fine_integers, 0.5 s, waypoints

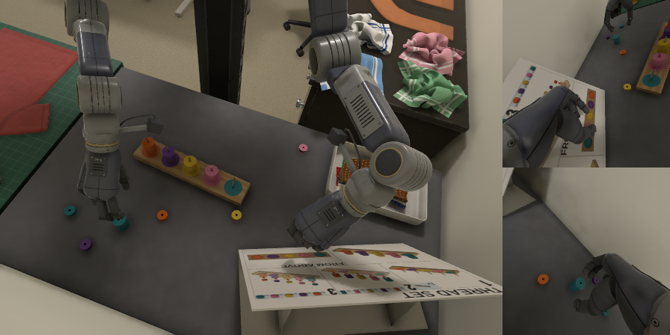R 585 -94 93, 3 0 -100, 100 6 3, 53, tips 15 13 125, 24 81 126, 6 80 125, -10 40 66, -21 39 60. L 599 307 147, -11 2 -99, -64 76 8, 14, tips 15 -26 125, 15 -67 125, 6 -43 74, -10 -40 66, -21 -39 59. Base. Camera 819 173 740, -50 1 -87, -14 99 9
58506,-9409,9298,21379,22784,294,5260,1524,1271,12461,2405,8083,12554,588,7980,12518,-1002,4035,6589,-2097,3938,5986,59902,30655,14680,10467,-28597,-831,1384,1537,-2647,12458,1508,-6723,12514,626,-4339,7402,-962,-4035,6568,-2106,-3909,5932,0,0,0

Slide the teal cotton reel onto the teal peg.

61472,-10411,3898,21434,22638,436,5252,1435,1231,12454,2398,8113,12528,584,8073,12513,-1006,4038,6547,-2140,3941,5903,59879,30658,14697,10361,-28669,-830,1405,1528,-2657,12458,1492,-6723,12515,584,-4364,7320,-963,-4036,6577,-2059,-3914,5943,-7,-2,-3
